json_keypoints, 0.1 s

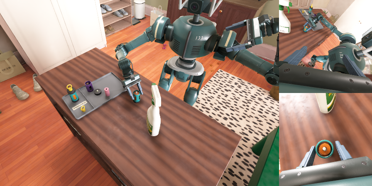R 498 -167 57, 25 53 -81, 91 -42 0, 60. L 266 206 424, 3 -84 -54, -89 -28 37, 110. Base. Camera 1061 152 800, -59 -31 -75, -47 88 0
{"right": {"points": [468.6, -229.9, 154.6, 461.7, -149.5, 57.1, 534.3, -183.5, 57.0]}, "left": {"points": [262.0, 306.6, 489.1, 208.2, 188.0, 448.2, 323.4, 223.7, 399.7]}, "base": [0.0, 0.0, 0.000]}

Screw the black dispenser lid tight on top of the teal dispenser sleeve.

{"right": {"points": [464.9, -239.1, 170.6, 458.1, -158.8, 73.1, 530.7, -192.7, 73.0]}, "left": {"points": [269.0, 295.5, 474.4, 216.0, 176.7, 433.3, 332.0, 212.2, 386.6]}, "base": [0.2, -0.2, 0.000]}
